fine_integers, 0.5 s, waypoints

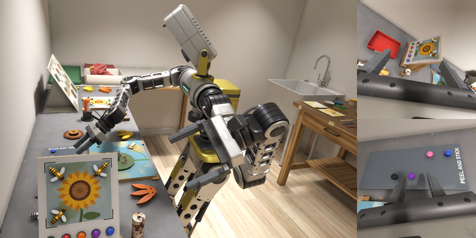R 571 68 66, 74 21 -64, 28 -96 1, 45. L 300 618 351, 85 -10 -51, 14 -90 41, 110. Base. Camera 467 1085 660, -27 -88 -39, -96 25 12
57088,6783,6645,-27161,-3929,-12737,4529,30023,61822,35144,24530,4764,13563,11000,0,0,0

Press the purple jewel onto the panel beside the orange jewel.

57660,9062,6251,-26705,-4783,-12488,4529,30012,61812,35147,24547,4752,13558,11000,-3,2,-4
